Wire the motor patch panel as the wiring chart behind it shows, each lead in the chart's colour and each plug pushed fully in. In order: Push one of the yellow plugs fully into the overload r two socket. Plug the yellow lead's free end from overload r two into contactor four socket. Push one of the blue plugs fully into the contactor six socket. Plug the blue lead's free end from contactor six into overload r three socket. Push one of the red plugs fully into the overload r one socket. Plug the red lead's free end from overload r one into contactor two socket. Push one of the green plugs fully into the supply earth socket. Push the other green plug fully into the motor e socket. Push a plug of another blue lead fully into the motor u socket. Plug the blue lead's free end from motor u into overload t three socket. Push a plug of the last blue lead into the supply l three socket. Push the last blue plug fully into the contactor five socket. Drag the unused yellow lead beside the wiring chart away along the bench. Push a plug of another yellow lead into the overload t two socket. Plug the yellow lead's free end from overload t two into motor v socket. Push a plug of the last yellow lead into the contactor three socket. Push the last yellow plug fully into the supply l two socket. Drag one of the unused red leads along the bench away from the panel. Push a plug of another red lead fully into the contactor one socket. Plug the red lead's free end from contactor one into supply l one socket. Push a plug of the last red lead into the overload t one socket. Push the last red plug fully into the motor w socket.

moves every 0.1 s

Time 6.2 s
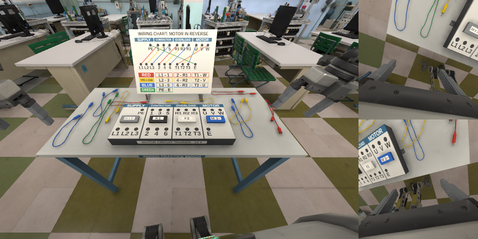C547 R594572327476597502597524490110e630532259 L390571309500600500599500515110e374527240 E492547

R489507510500493498500
R490506510500493497500
R490505510500493496500e495508520
R491501511500494495500
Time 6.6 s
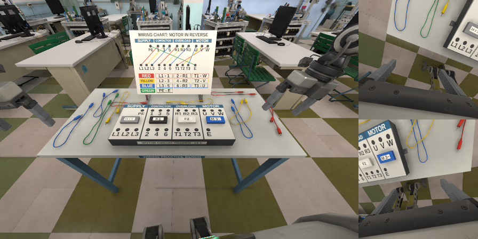C547 R589576332482598499598518501110e628537267 L390573309500600500599500515110e374527239 E492547

R494499510500494495500
R495499508500495495500e496498514
R497498508501495494500
R498496507501496494500
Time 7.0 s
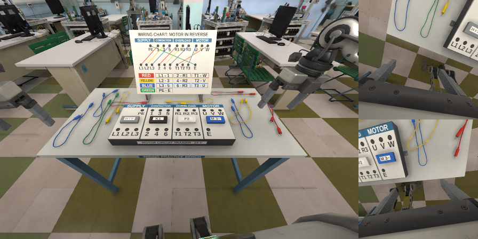C547 R587575336489599499599511508110e625537274 L390572309500600500599500515110e374527240 E492547

R499497506501496495500
R499497506501497495500
R500497505501497495500
R500497504500498496500
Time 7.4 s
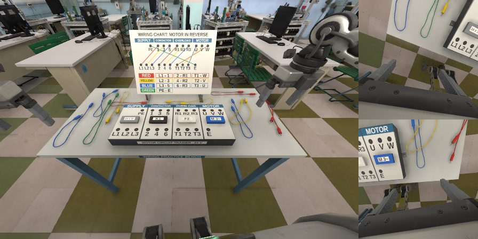C547 R587573338496600500599504513110e623538278 L390572309500600500599500515110e374527240 E492547

R501497504500499497500
R501498503500499498500
R501498501501499498500
hold
